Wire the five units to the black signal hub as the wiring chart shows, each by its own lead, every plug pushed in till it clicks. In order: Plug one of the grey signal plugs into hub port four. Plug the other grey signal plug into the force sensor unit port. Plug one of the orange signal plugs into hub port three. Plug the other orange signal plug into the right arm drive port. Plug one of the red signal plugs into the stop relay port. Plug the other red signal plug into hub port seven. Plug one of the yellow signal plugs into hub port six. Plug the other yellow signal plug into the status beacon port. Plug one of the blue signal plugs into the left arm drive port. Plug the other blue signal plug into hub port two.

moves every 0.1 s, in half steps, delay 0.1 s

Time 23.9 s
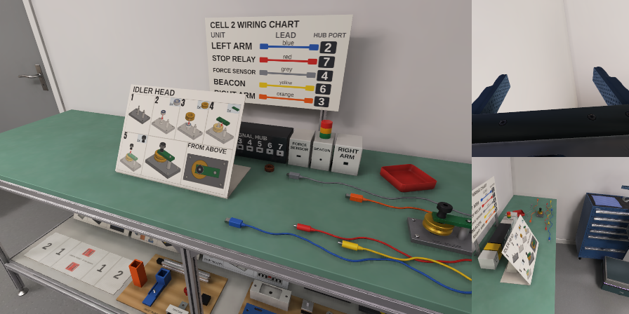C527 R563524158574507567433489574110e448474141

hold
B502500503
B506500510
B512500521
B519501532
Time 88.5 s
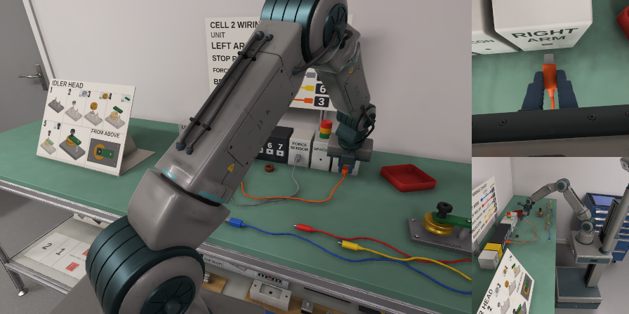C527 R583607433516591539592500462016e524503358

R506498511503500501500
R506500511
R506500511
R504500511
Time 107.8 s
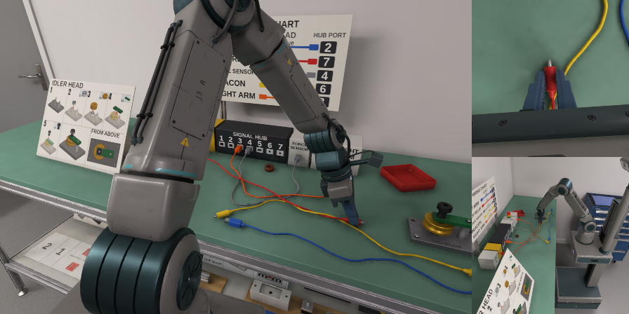C527 R572614384539591486467499406013e493495370

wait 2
R500494500
R500486500
R498468501500498500500
R494450502500496500500
R485436507500490500500
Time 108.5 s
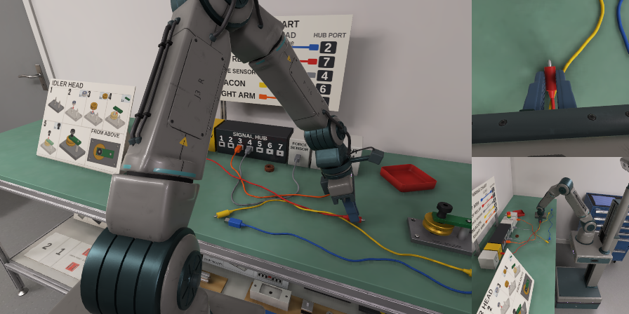C527 R572611384539591486467499406013e492494368

R473428513500484500500
R460426519500474500500
R449426525500466500500
R444426529500462500500
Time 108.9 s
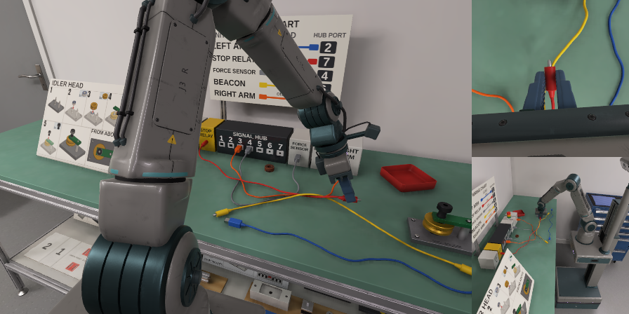C527 R567597387540591491479500402013e485485357

R442428529500462500500
R440428530500462500500
R440428530500462500500
R444436535500462500500
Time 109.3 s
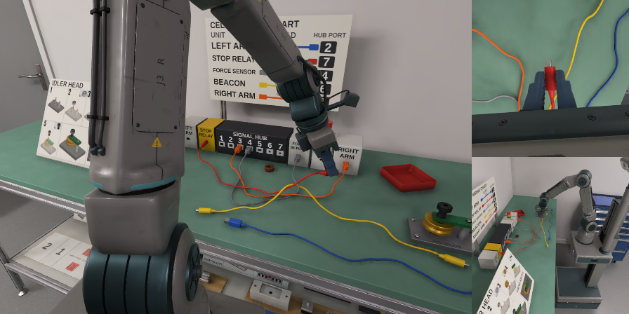C527 R555581393542591503506500400013e479477340

R450452541500460500500
R458478553500460500500
R469506565500462500500
R477528577500462500500
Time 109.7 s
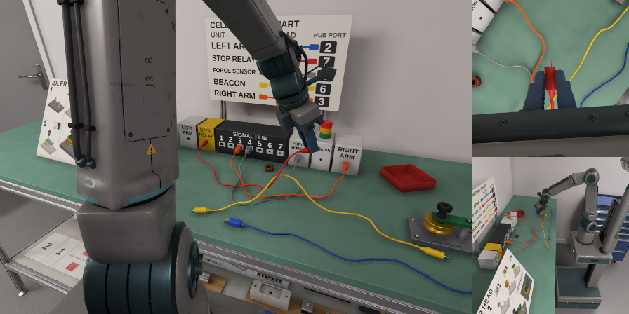C527 R544571401539591514534500406013e477475330

R481542584500460500500
R483548583500460500500
R484550585500462500500
R484550585500462500500
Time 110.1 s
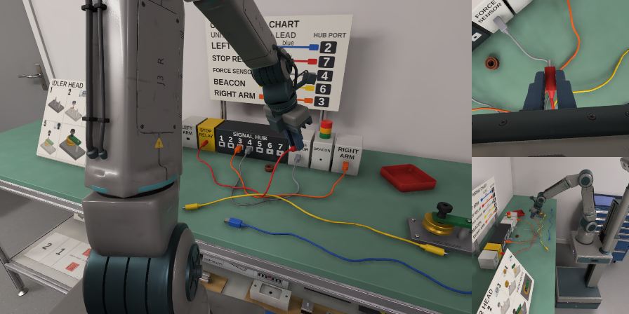C527 R540579418534591524558500419013e478478342

R484552585502460499500
R483550583502460499500
R483550583500460500500
R484550581500464500500
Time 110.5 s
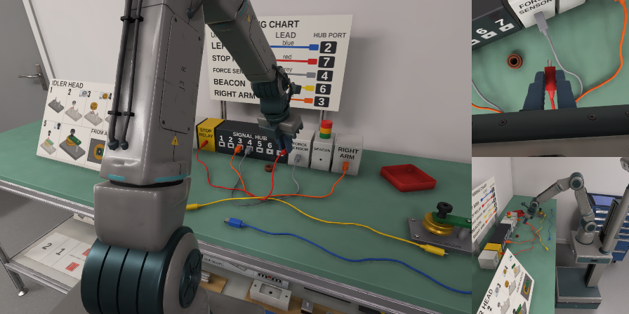C527 R536590435526591532579500438013e484484355

R486552572500468500500
R489550556502474499500
R493546538502482499500
R499538521
